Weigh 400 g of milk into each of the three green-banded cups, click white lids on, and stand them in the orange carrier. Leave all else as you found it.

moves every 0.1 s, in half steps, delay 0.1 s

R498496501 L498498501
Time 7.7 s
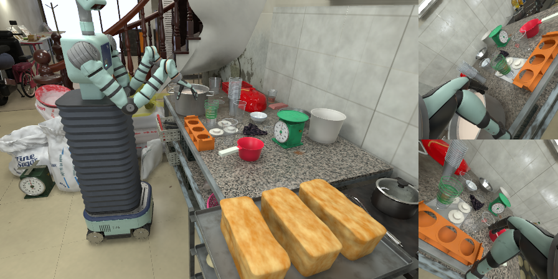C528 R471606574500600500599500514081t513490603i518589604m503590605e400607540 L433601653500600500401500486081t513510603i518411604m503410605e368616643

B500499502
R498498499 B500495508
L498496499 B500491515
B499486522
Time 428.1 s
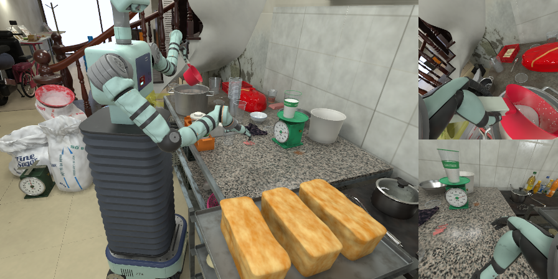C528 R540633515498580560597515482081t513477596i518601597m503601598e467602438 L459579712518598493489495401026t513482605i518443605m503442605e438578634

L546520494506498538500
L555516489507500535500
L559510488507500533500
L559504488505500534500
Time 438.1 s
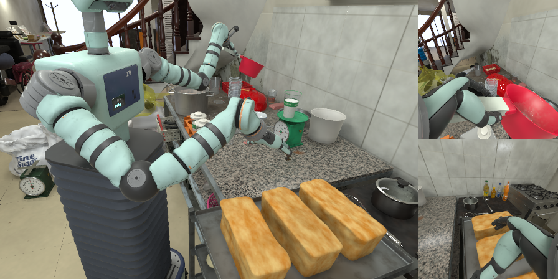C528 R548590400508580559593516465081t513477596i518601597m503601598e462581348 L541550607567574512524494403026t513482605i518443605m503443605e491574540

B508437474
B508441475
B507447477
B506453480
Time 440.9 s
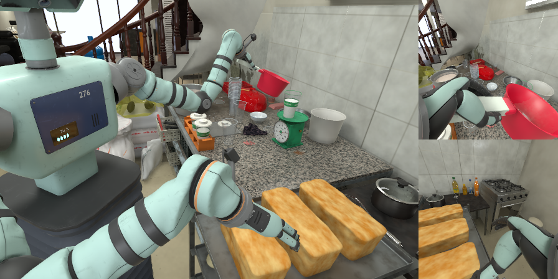C528 R531590330517580557586516452081t513477596i518601597m503601598e438581291 L554555535569573503511494401026t512482605i518443605m504442605e493579476

L474594495503488489500e439588487
L474600495503486489500t503481495e431584483
L473604493503486489500e428578478
L475604490503486489500e425568474
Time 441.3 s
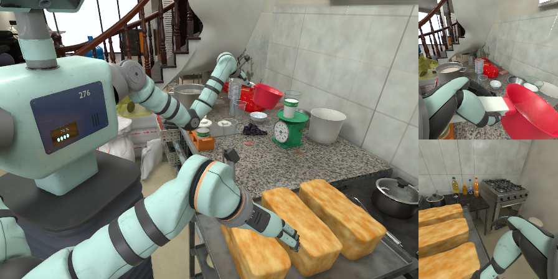C528 R531590330517580557586516452081t513477596i518601597m503601598e438581291 L549575535573567512520496402026t512482605i518443605m504442605e480598472

L476604488503486489500e427558474
L478604487503486487500e430550471
L478604487503486487500e435542468
L477602485503486489500e444534467
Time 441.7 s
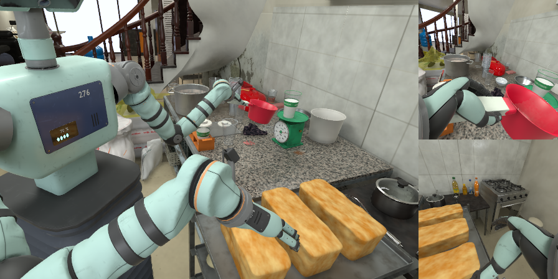C528 R531590330517580557586516452081t513477596i518601597m503601598e438581291 L544599533577559522531496405026t513482605i518443605m504442605e464611466

L479604483503486489500e451528465
L481604482503486489500e460522465
L481604482503486489500
L482604480503486489500
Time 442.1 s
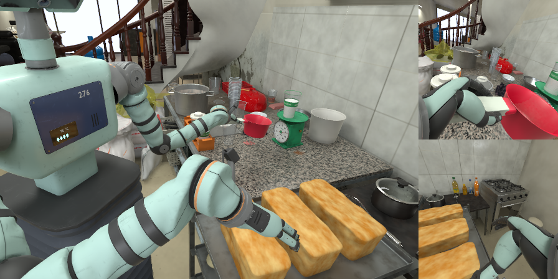C528 R531590330517580557586516452081t513477596i518601597m503601598e438581291 L540623530579552532540495409026t513482605i518443605m504442605e452618458

L484596479503488489500
L486584479503490489500e495504481
L487564483502490491500
L489542490503492495500
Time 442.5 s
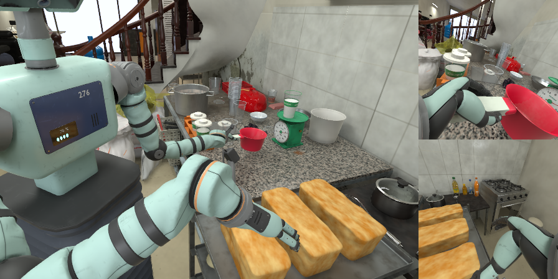C528 R531590330517580557586516452081t513477596i518601597m503601598e438581291 L537645526580545541548494413026t513482605i518443605m504442605e450619452

L495520495501496498500
hold
hold
hold
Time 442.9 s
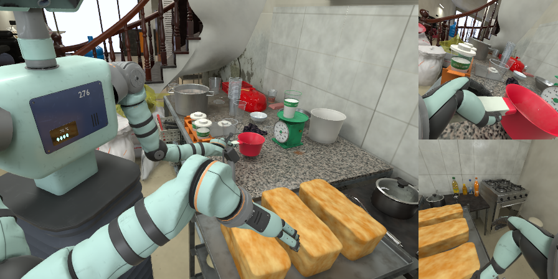C528 R531590330517580557586516452081t513477596i518601597m503601598e438581291 L537652525579542544551493414026t513482605i518443605m504442605e450619451

hold
hold
L496494501
hold
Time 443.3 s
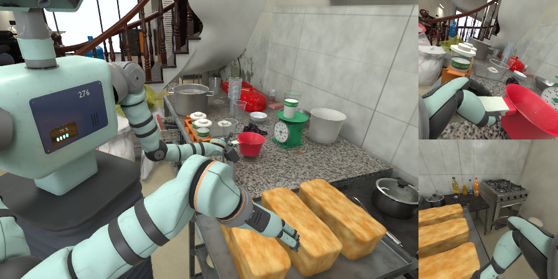C528 R531590330517580557586516452081t513477596i518601597m503601598e438581291 L537651525579543544551493414026t513482605i518443605m504442605e450619451

hold
hold
hold
hold
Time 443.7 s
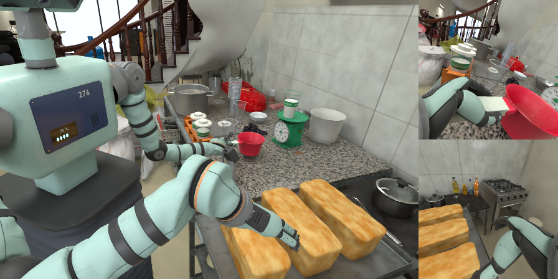C528 R531590330517580557586516452081t513477596i518601597m503601598e438581291 L536651525579543544551493414026t513482605i518443605m504442605e450619451

L498506499
L498516499501502498500
L499520498
L498520499
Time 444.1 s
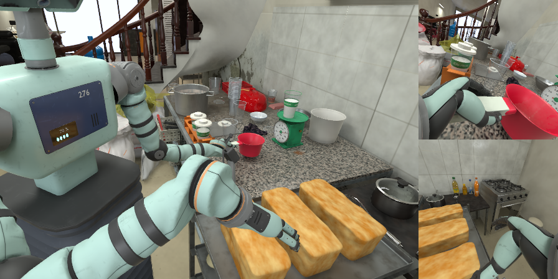C528 R531590330517580557586516452081t513477596i518601597m503601598e438581291 L536653525580542544551493414026t513482605i518443605m504442605e450619451

L498518501499500498500e512498497
L498516499e515498488
L497510497e511498489
L498500499
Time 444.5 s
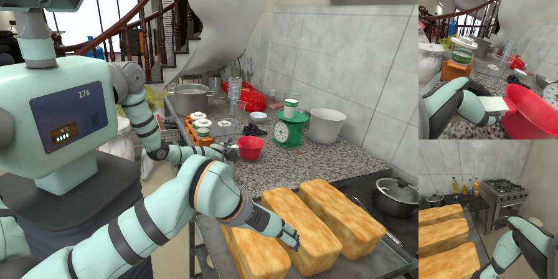C528 R531590330517580557586516452081t513477596i518601597m503601598e438581291 L537659525580541543550493414026t513482605i518443605m504442605e453619451

hold
hold
Lt502485497i499510498m500504499
Lt501495499i500503499m500501499
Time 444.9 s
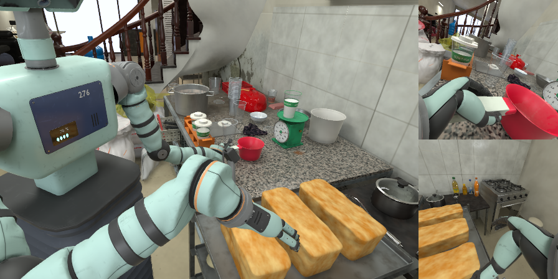C528 R531590330517580557586516452081t513477596i518601597m503601598e438581291 L537659525580541543550493414026t513482605i518443605m504442605e453619450

L498496499t500501500i500499500m500499500
Lt500501500i500499500m500499500
Lt500502500i500498500m500498500
Lt500502500i500498500m500498500
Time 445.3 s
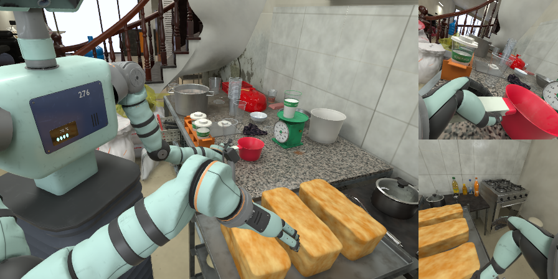C528 R531590330517580557586516452081t513477596i518601597m503601598e438581291 L537659525580541543550493414029t513483605i518441606m503441605e453619450

Lt500505500i500494500m500494500
Lt500510500i500489500m500489500
Lt500508500i500489500m500489500
Lm500493500
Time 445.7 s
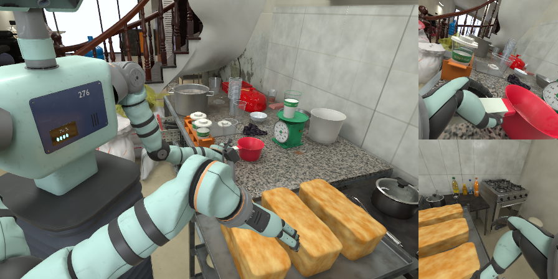C528 R531590330517580557586516452081t513477596i518601597m503601598e438581291 L537659525580541543550493414040t513488605i517435606m503435606e453619450

hold
hold
hold
hold
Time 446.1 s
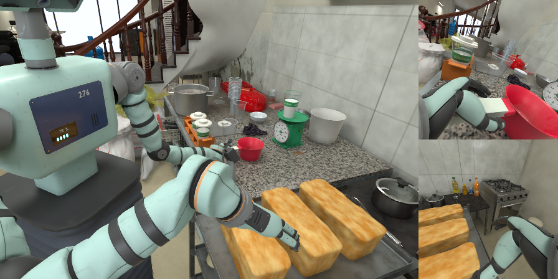C528 R531590330517580557586516452081t513477596i518601597m503601598e438581291 L537659525580541543550493414053t513493605i518428606m503428605e453619450

hold
hold
hold
hold
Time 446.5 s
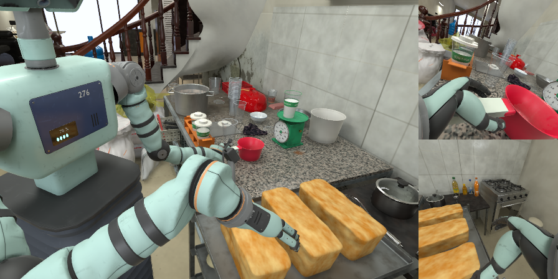C528 R531590330517580557586516452081t513477596i518601597m503601598e438581291 L537659525580541543550493414053t513493605i518428606m503428605e453619450

hold
hold
hold
hold
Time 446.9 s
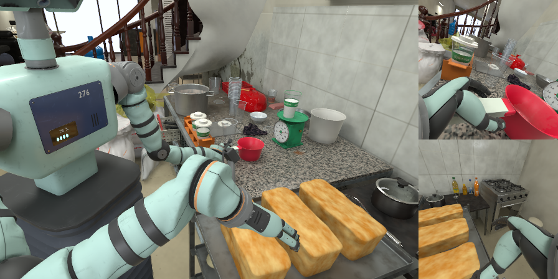C528 R531590330517580557586516452081t513477596i518601597m503601598e438581291 L537659525580541543550493414053t513493605i518428606m503428605e453619450

L498492499
L493476498
L490458494
L488442493
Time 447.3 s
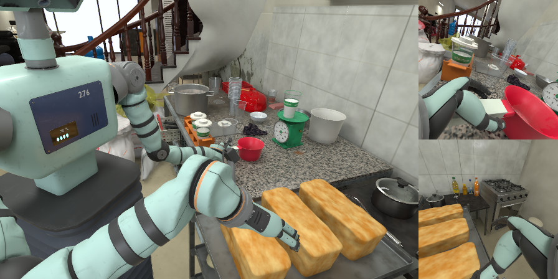C528 R531590330517580557586516452081t513477596i518601597m503601598e438581291 L536657525580541543550493414053t513493605i518428606m503428605e452619449

L486432493
L486438493
L488454495
L493474498
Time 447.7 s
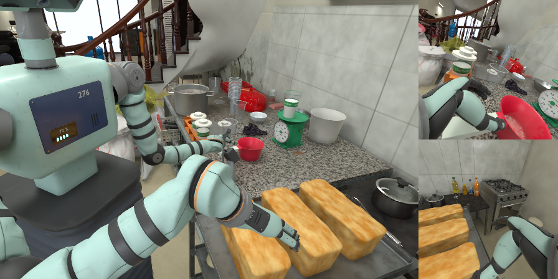C528 R531590330517580557586516452081t513477596i518601597m503601598e438581291 L534645523580542543550493414053t513493605i518428606m503428605e449620444

hold
hold
L498496501
L497492497500502500500
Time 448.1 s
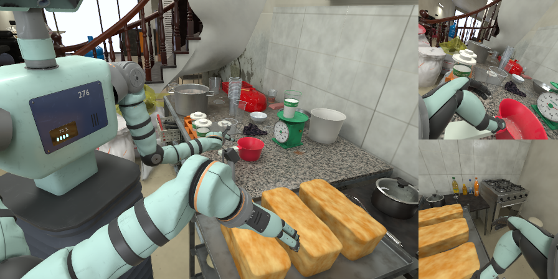C528 R531590330517580557586516452081t513477596i518601597m503601598e438581291 L533642523580541543550493414053t513493605i518428606m503428605e448620443

L492478484500514500500
L485462467500526500500e441510505
L478444448501540498500e414510519
L472430433501552498500e396504536
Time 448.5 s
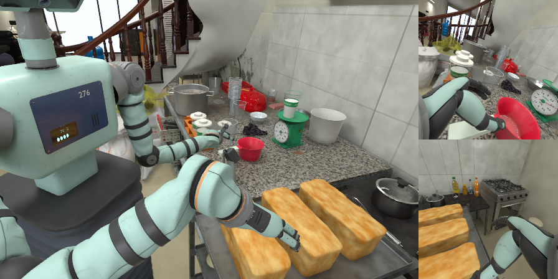C528 R531590330517580557586516452081t513477596i518601597m503601598e438581291 L532638519584542535541493409053t513494605i518428606m503428605e442621444

L472422425500558500500e393494557
L474418424500560500500e394478590
L474420426499560498500e398456631
L477428428500558500500e413438641
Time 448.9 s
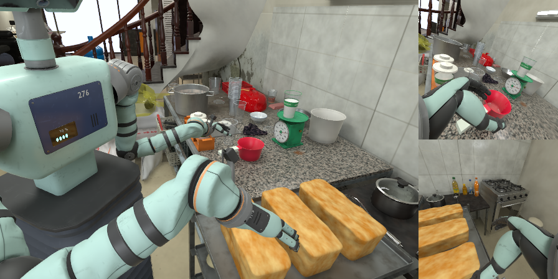C528 R530590330517580557586516452081t513477596i518601597m503601598e438581291 L527621502591541500502494400053t513493605i518428606m503428605e420620456

L480446441498548501500e444442608
L485460459498534501500e468454573
L491476475500520500500
hold
